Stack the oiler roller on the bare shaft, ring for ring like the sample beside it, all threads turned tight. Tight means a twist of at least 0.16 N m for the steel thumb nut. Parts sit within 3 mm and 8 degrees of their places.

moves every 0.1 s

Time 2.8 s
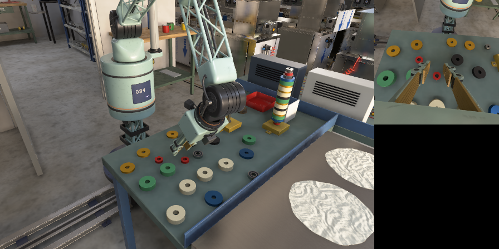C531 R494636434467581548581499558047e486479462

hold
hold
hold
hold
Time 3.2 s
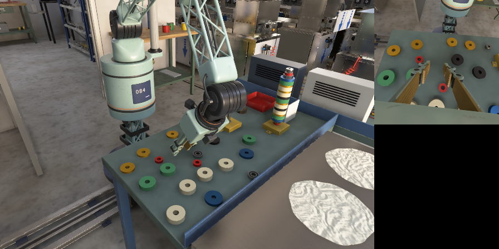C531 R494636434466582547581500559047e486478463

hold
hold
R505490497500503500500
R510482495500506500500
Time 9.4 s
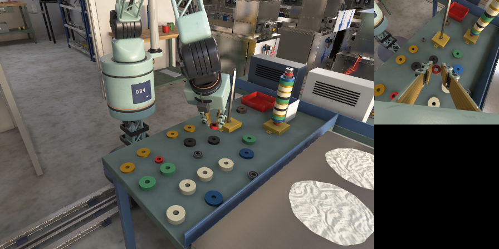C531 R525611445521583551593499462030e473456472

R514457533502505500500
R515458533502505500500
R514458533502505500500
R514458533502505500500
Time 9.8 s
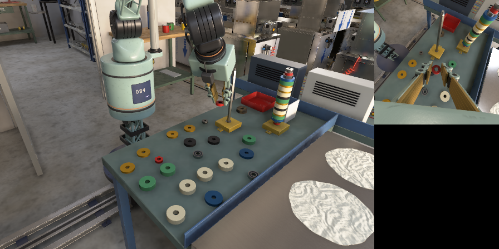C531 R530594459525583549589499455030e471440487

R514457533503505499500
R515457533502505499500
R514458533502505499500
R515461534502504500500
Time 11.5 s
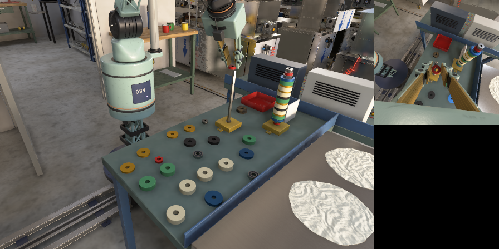C531 R544571490531582548584500446030e469418517

R510501518
R511503521
R509505516
R505509508
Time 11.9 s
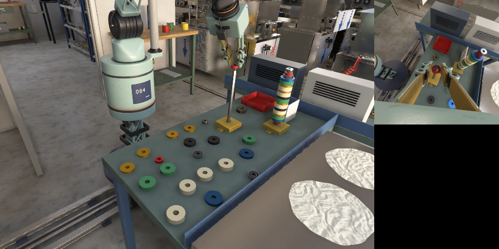C531 R548573497531582548584500446030e472417521

R502514503
R500517500
R499520499
R500529500
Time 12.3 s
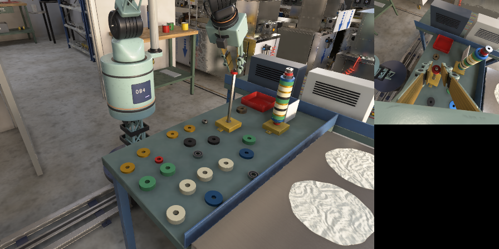C531 R548581497531582548584500446030e475420517

R500538500
R501547500
R500551500
R500553500499501500500
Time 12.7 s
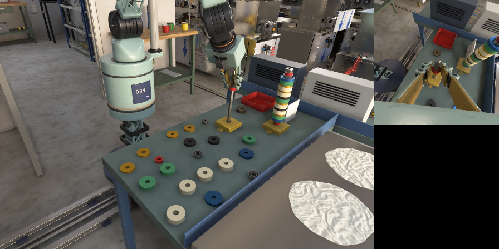C531 R548600497531581549584500446030e482430507

R499553500
R500554500
R500553500
R500551500
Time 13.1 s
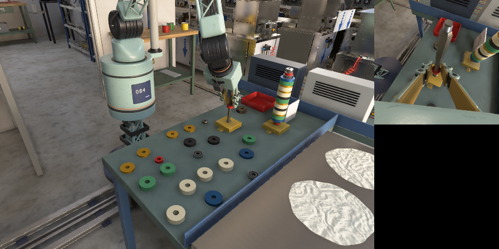C531 R548622497531581549584500446030e491444495

R499549500
R499539500
R500527500
R500513500
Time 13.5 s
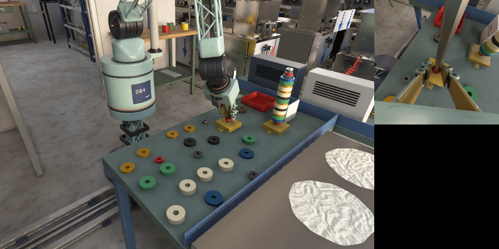C531 R548637497532581549584500445030e497456487

R500506500499500501514
hold
hold
hold
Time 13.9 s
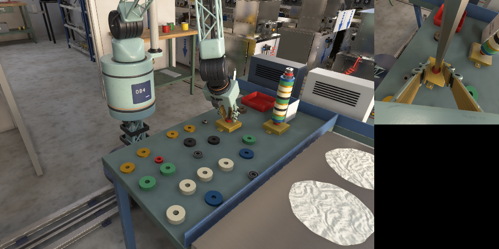C531 R548637497531582548584500445045e498457487

hold
hold
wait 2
R492496487
R484491474
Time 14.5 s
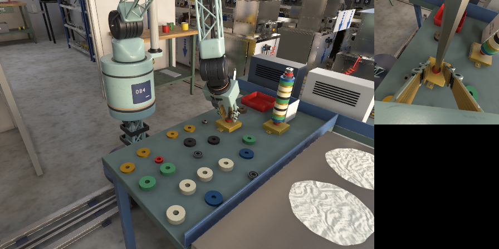C531 R547637496531582548584500446044e497456487

R475487462
R472486457500500500510
R470487454
R470490453500499500500
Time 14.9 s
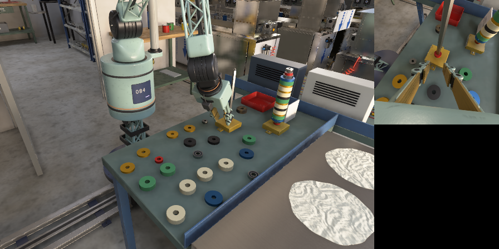C531 R536631479532582548584500445051e485454480

R470495453
R469498452500498501500
R468501452499497501500
R469505453
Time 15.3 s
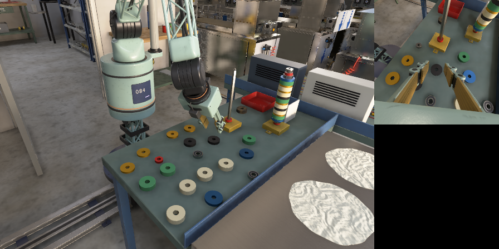C531 R524630460530582549585500448054e473458471

R470510455499498500500
R473514458
R479514467
R486512477
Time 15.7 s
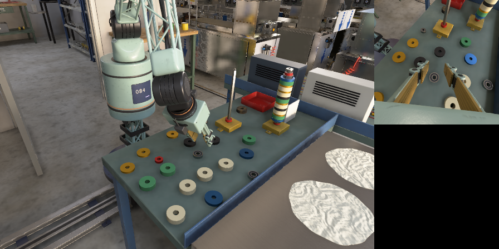C531 R512634443530581550586500449054e465466461

R492507488499500501500
R498504495
hold
R500500500
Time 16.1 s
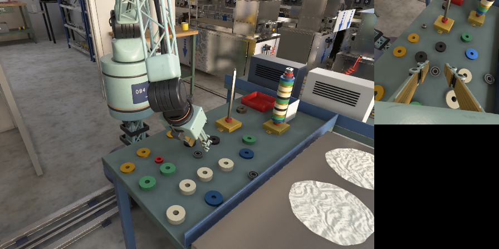C531 R510636440529582550586500449054e464469459

hold
hold
hold
R500510500
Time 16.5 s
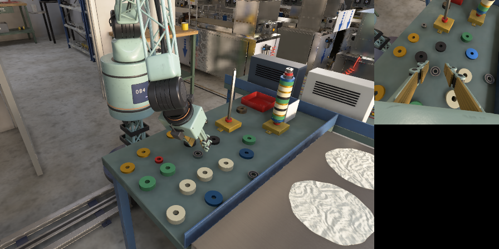C531 R510636440529582549586500449054e464468459

R500519500
R500523500
R499518501
R499510500
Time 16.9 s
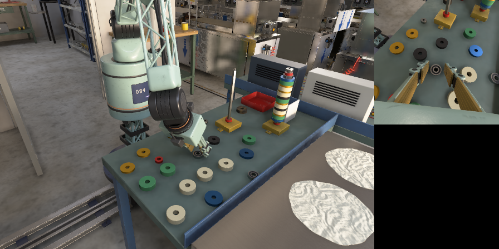C531 R510643440529582550586500450054e465474456

R500505500
hold
R500500500500500500475
hold
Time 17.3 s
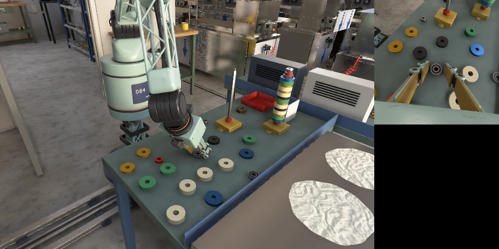C531 R510645440529582550586500449055e465475456

R500500500
hold
hold
hold
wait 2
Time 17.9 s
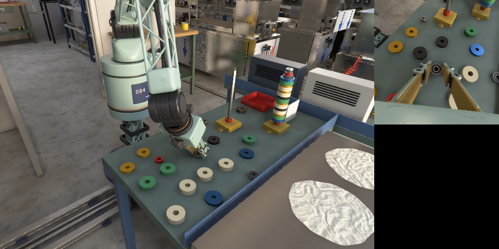C531 R510645440529582550586500449038e465475456

R501486502
R503471505
R508458513499501500500
R514456521500502500500
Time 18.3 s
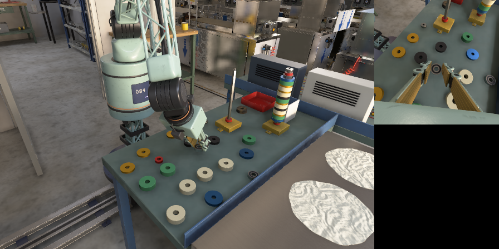C531 R511635442530582548586499448038e464466461

R518456527501502501500
R519457528
R520458529502501500500
R520458529502502499500
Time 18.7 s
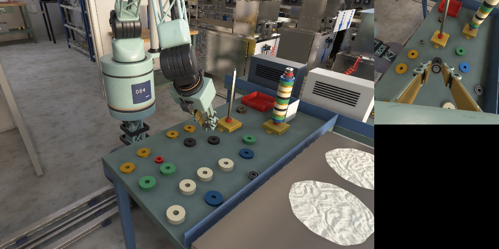C531 R519617453530583547584500446038e467450475

R519457529502502499500
R519457529502502499500
R520458528502502499500
R520458529502502499500
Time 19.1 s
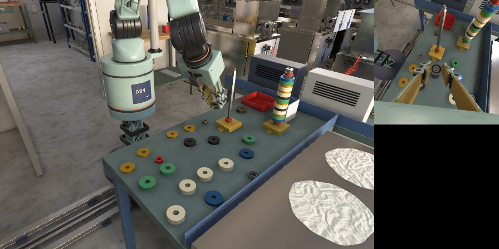C531 R527600465532583546582500443038e468436490

R520457529502502499500
R519457530502502499500
R519457528501502500500
R520458528502502500500
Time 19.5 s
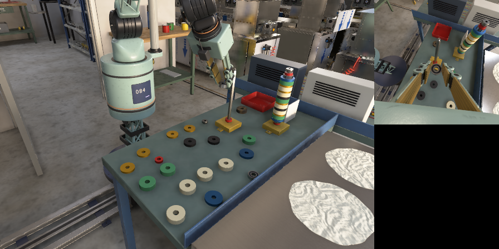C531 R535583477534583545580499440038e467424506

R520462529502502499500
R519469529
R518481528
R518492526
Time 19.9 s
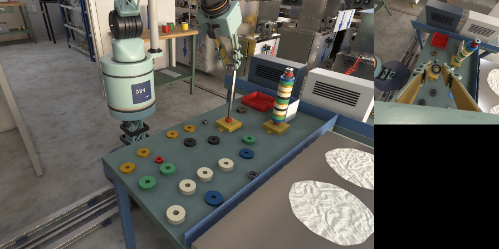C531 R542570489535583544579500439038e466416520

R516503523
R513506519501501499500
R508505511
R503502504
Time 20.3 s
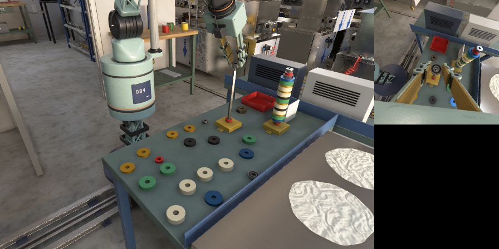C531 R548571497536582545578500438038e469415523

hold
hold
hold
R500504500
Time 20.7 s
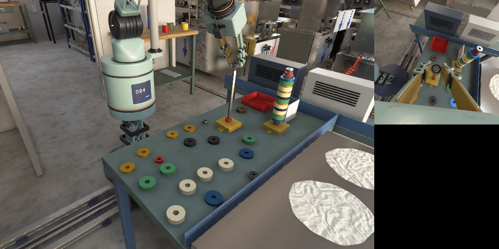C531 R548571497536582545578500438038e469415523

R500509501
R500512500
R500511500
R500510499
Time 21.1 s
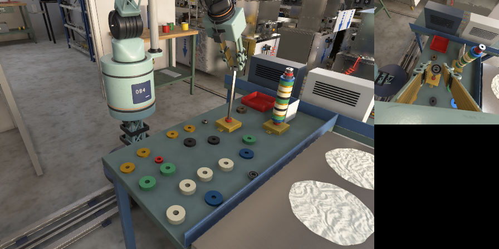C531 R548576497536582545578500438038e471417520

R500509500
R500506500
hold
R500505500
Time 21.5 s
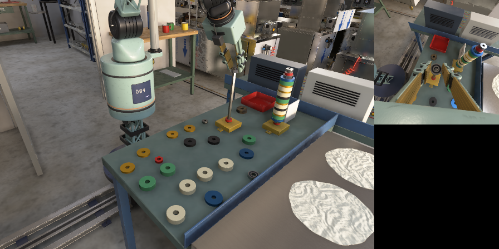C531 R548577497536582545578500438038e472418519

hold
hold
R500502500
R500500500500499501510
hold
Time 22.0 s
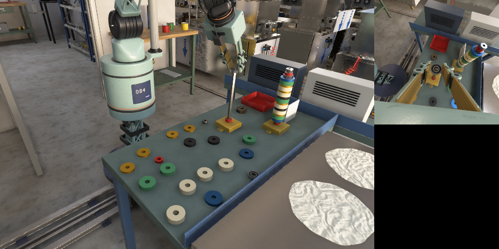C531 R548577497535582546579500439038e472418519

hold
hold
R501498501
R501492502
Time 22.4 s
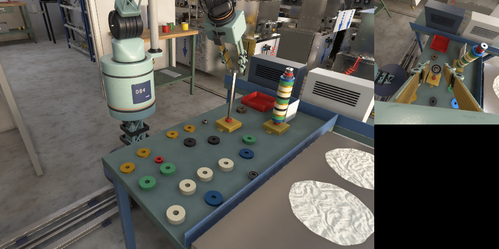C531 R548577497535582546579500439049e472418519

R502486502
R502488501
R501496501
hold
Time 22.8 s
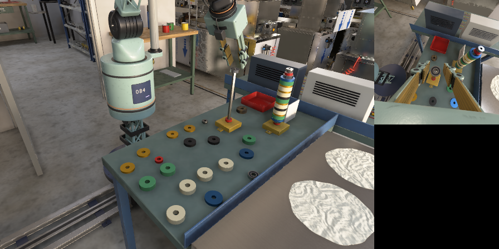C531 R549573498535582545579500439049e471416522

R499501500500500500472
R500500500
hold
hold
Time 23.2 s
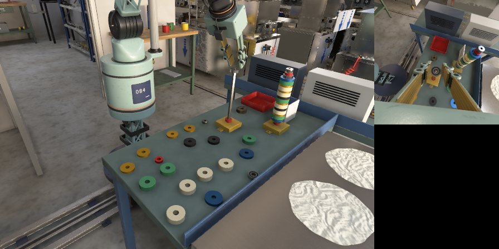C531 R549573498535582545579500439030e471416522

hold
hold
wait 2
R500507500
R500515500
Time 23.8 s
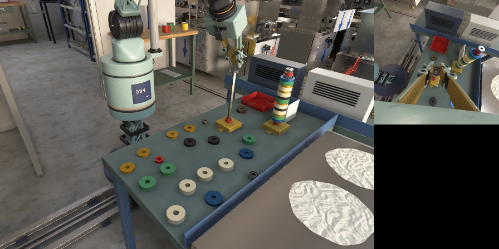C531 R549574498535582545579500439021e471416522

R500523500
R500530499
R500540499
R500547500
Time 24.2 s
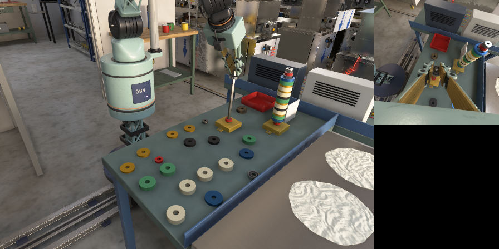C531 R548584498535582546579500439021e475421516

R501549500
R501550500
R500550500
R500550500
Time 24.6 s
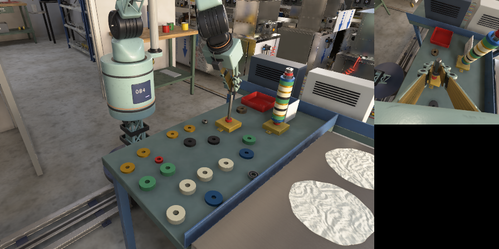C531 R548602498535581546579500439020e483431506

R500550500
R501549500
R501549500
R501548500
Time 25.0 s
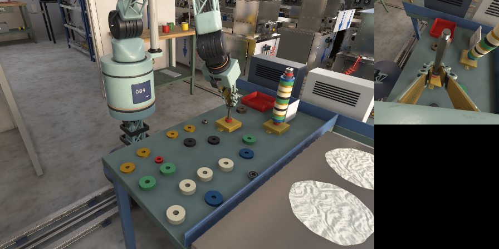C531 R548619498535581546579500439020e490442496

R500542500
R500532500
R500520500
R501512501
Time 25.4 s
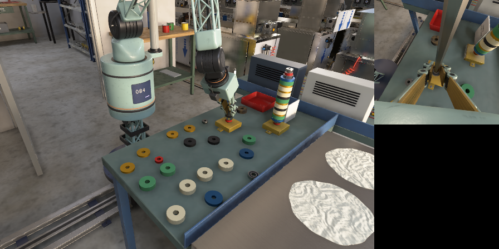C531 R548631498535581546579500439020e495451490

hold
hold
hold
R501507500
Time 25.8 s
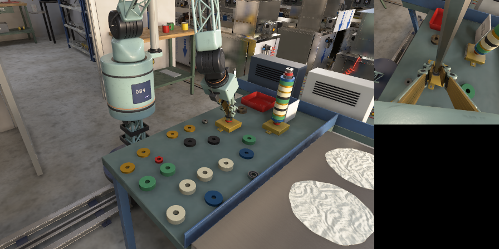C531 R548632498535582545579500439020e495451490

R501509500
R501509500
hold
hold
R496500494
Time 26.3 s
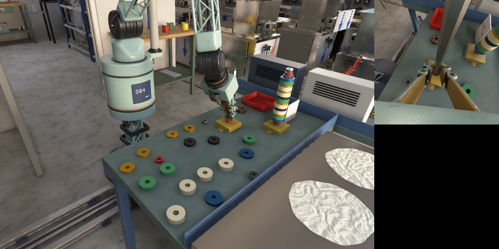C531 R548632498535582546579500439020e495452490

R491492486500501500540
R485488472500502500540
R484488461500504500540
R495497454500508500540
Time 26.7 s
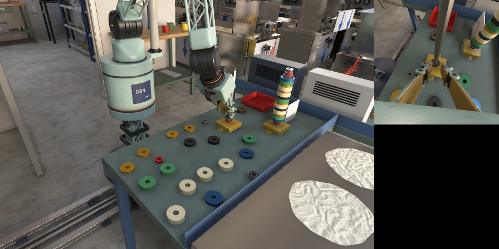C531 R543628488537582544577500436038e488450486

R508504452500513500535
R517509452500515501500
R520510452499516500500
R520510452498516500500
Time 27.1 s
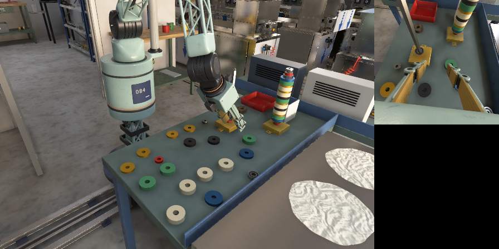C531 R548631468544582538564502423073e485455479

R520510452498516499500
R520508453498516499500
R518508456498516499500
R515506466498513499500
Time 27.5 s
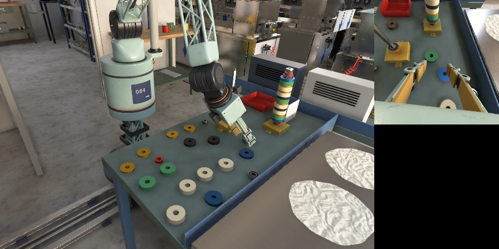C531 R556635449550582528547502412073e485461474

R511504476498510499500
R507503486
R503501494
hold
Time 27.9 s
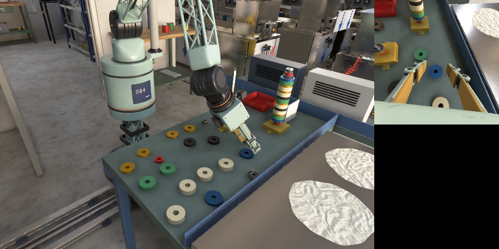C531 R559636443553582523539501408073e486463473

hold
R500499500500501500500
R500500500
hold
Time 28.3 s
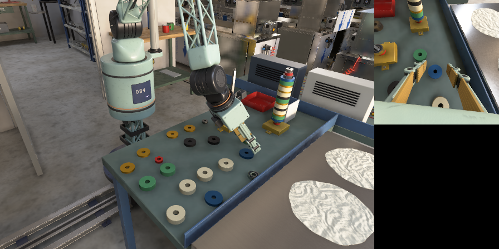C531 R559636442553582522538500408073e486463473

hold
R500510500
R500519501
R500523501
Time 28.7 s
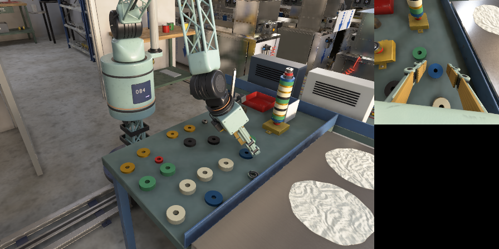C531 R559641443553582523539501408073e487466471

R500517501
R500510500
hold
R500501500
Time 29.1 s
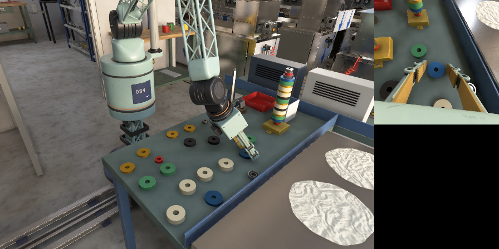C531 R559644443553582522539500408073e488470469

R500500500499500500475
hold
R500500500500500500500
R500500500
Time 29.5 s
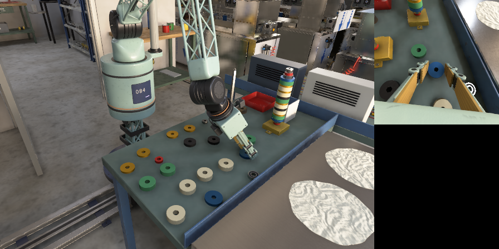C531 R559645443553582522539500408056e488469469

hold
hold
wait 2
R499485502
R499470505500498500500
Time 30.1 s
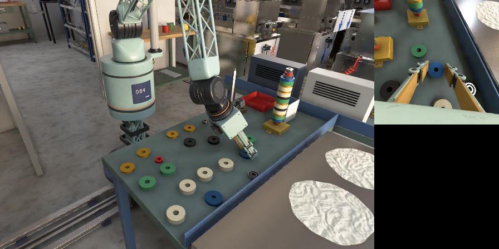C531 R559643443553582522539500408056e487468470

R497456513500495500500
R496454521500492501500
R495452528501490501500
R494451530501488500500
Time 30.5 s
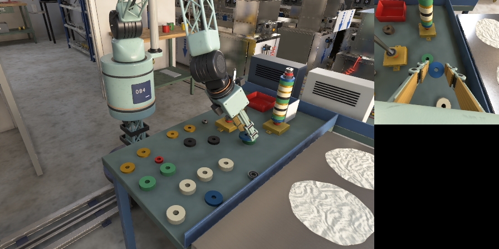C531 R557624451551582525546499411056e483453480

R495453530502488500500
R494452530502487500500
R495452530502488500500
R495452529502488501500
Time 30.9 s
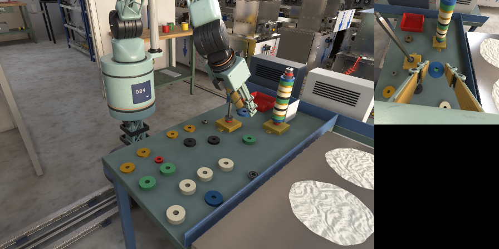C531 R555605463547582533559498420056e479439493

R495453530502488501500
R494453530502488500500
R494452530502488500500
R494452530502488500500
